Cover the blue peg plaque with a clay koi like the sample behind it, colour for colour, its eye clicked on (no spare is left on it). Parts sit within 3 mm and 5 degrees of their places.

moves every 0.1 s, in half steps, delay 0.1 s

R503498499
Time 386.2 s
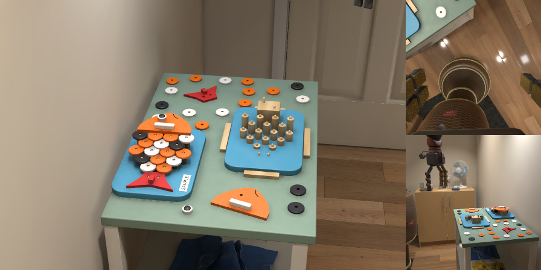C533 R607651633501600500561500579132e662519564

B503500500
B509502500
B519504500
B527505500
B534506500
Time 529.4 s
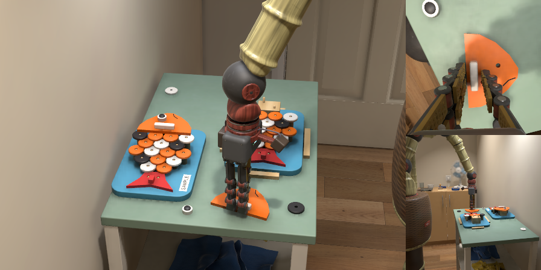C533 R520715518500600500543500590024e579558533

hold
hold
hold
hold
hold
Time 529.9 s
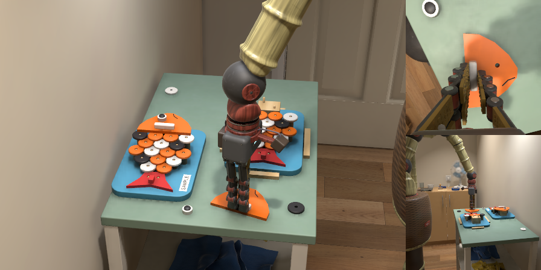C533 R520715518500600500543500590011e579558533

R504494501
R505482504
R507466514500498500500
R512454535500496500500
R518450561500494500500
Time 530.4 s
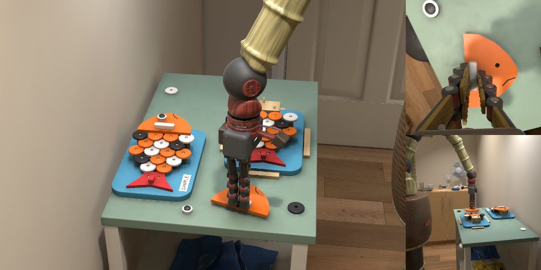C533 R520713519500600500542500591011e581556534

R525454583500492500500
R529456594503490499500
R531460599503488499500
R531464601503488499500
R530468603503488499500
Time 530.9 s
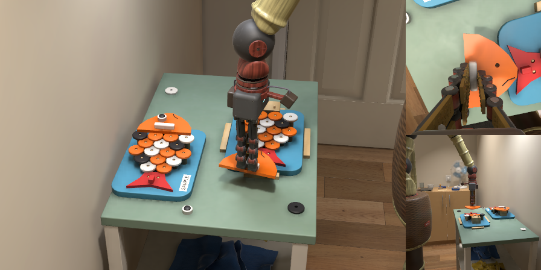C533 R525702539500600499535501594011e589546546

R530470603503488499500
R532470603502488501500
R531472605502490501500
R531476605503490499500
R529480604503488499500
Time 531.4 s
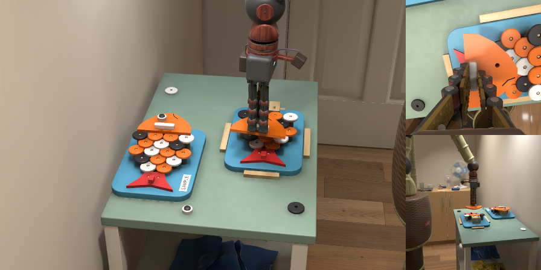C533 R532694565499600499526501597011e597540559

R531486601503488499500
R529490594503490499500
R524496579503492499500
R520504564503492499500
R513510544
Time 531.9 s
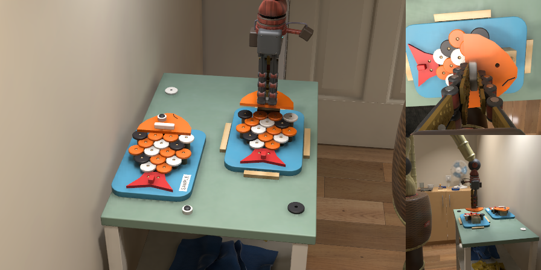C533 R539692589500600499517501598011e602538570

R508514527
R504508510502498501500
hold
hold
R504506501
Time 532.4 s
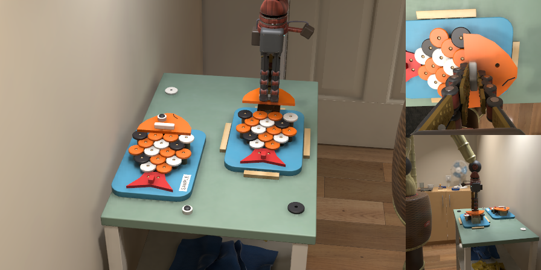C533 R540694595500600500514500599011e601539573

R504512501500502500500
R502516501
R502514501
R503512499
R504512500
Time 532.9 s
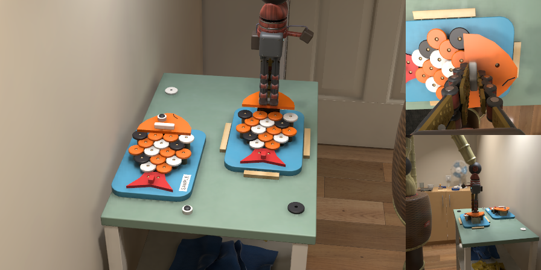C533 R540697595500600500515500599011e599541574

R503510499
R504510501
R502504501
hold
hold
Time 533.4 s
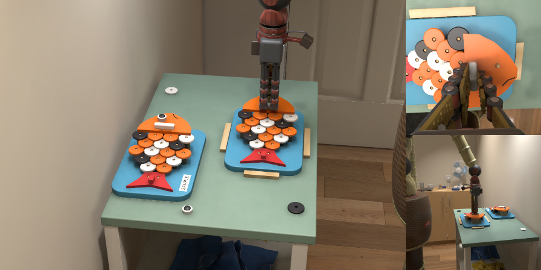C533 R541700595500600500515500599011e597543575

R503498499500500500510
R503498499500500500509
hold
hold
hold
hold
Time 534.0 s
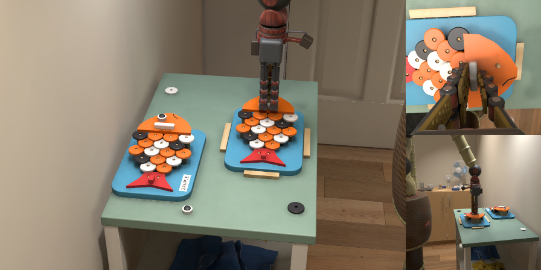C533 R540701595501600500515500599018e597543575

hold
R504498501
R503490499
R500474496
R489460478501500503512
R475458455
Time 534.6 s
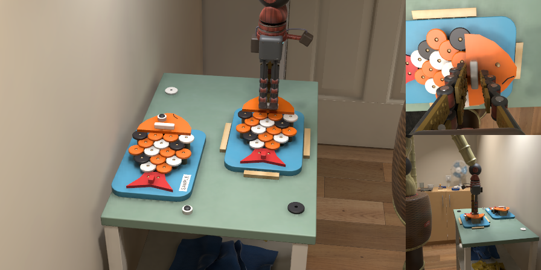C533 R540698595500600500515500599020e598542574

R462468429500500500500
R449480413
R446494405
R444500404
R446506405
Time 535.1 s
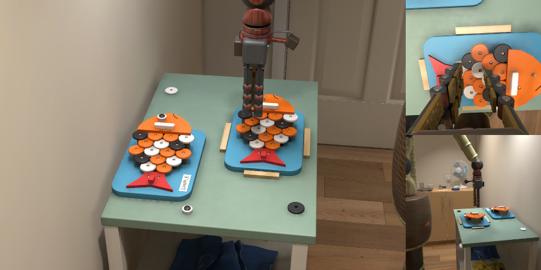C533 R528692575500600501515499599032e596540564

R444508404
R444512404
R446516405
R445520407
R445522407
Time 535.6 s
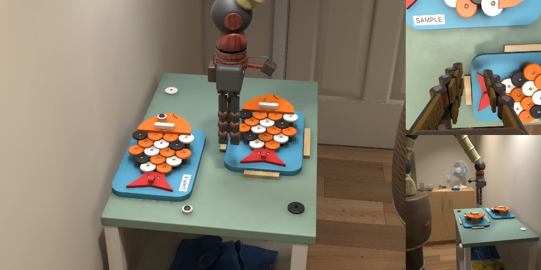C533 R514696551500600501515499599032e587546553

R445524407497498501500
R445526407
R448530410
R452530416
R458532427
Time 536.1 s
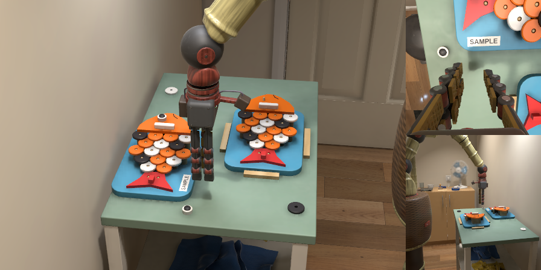C533 R499703528501600501514499599032e575557541

R467530442
R476528458
R486524475
R496516490
R501506498
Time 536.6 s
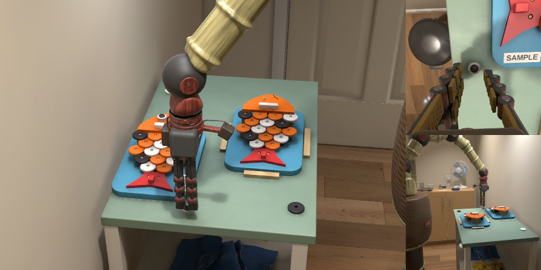C533 R492711516501600501514499599032e568567533

hold
hold
R500510504
R500522506
R500528506
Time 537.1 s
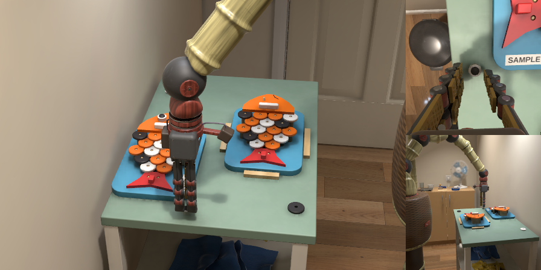C533 R492713516500600500514500599032e568568533

R501520503
R502510501
hold
hold
R504498500500500500477
hold
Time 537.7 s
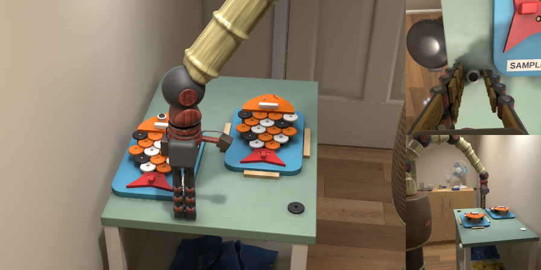C533 R491717517500600500514500599032e566572533

hold
Re481510503
hold
hold
hold
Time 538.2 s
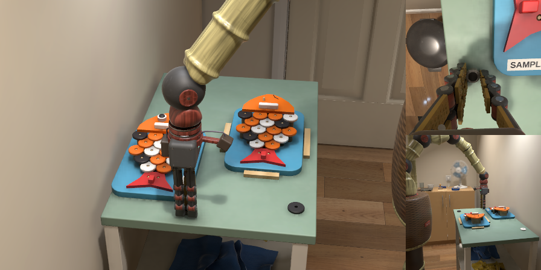C533 R492717517500600500514500599020e565571533

hold
hold
hold
R502494501
R504480506
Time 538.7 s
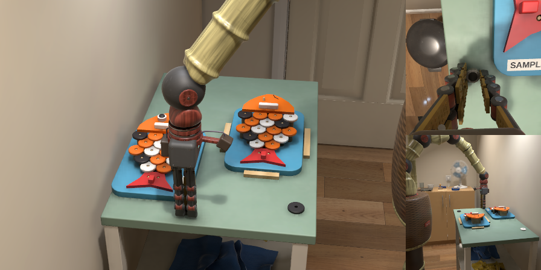C533 R492717517500600500514500599019e565571533

R509464515
R524450538
R537448562
R548450584
R553456594
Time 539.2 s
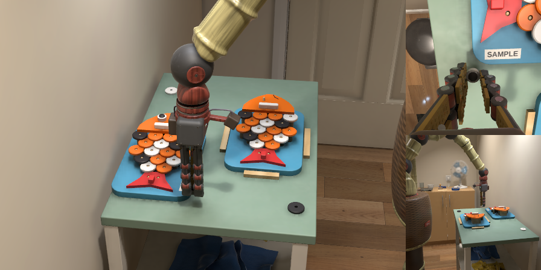C533 R496708526500600500514500599019e570563537

R557464599
R555466600
R557470600
R558472603
R558476603
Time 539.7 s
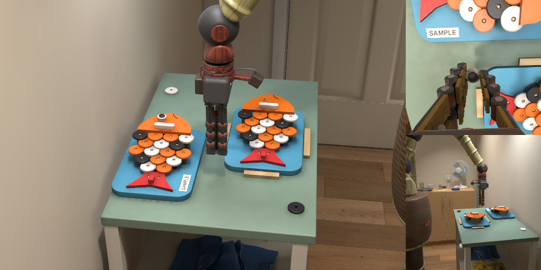C533 R510699551500600499514501599019e580551551

R558478603
R558480603
R557482605
R557484605
R557488605
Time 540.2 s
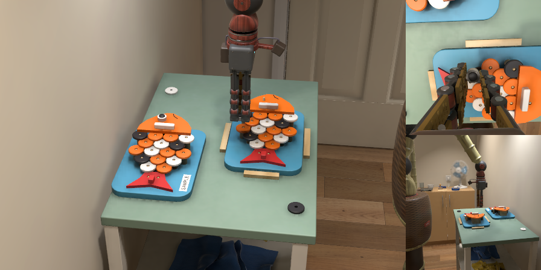C533 R523694577500600499514501599019e590543564

R556490602
R554496595
R547502581
R538508567
R527512545
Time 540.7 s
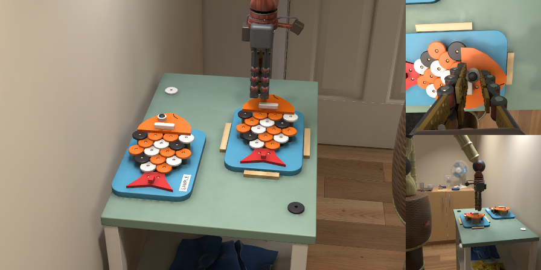C533 R536694600500600499514501599019e598540575

R517516528
R508510512
hold
hold
R504498500
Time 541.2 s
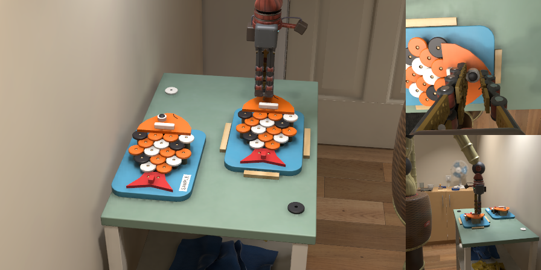C533 R538696605500600500514500599019e598542579

hold
R504502501
R504506500
R504510500
R503510499
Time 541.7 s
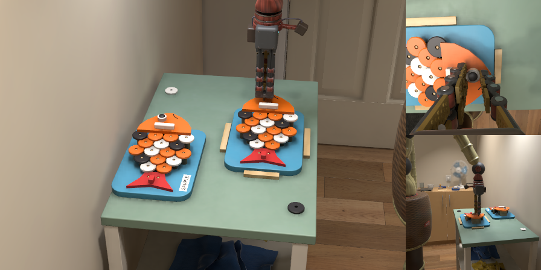C533 R539697605500600500514500599019e597542579

R502510501
R502510501
R504506500
R504502500
hold
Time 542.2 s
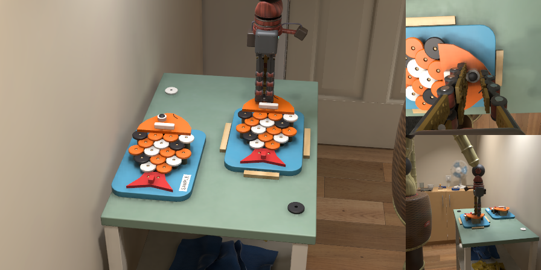C533 R539700605500600500514500599019e596544580

hold
R503502499
R503506499
R504510500
R504514500
R504516500
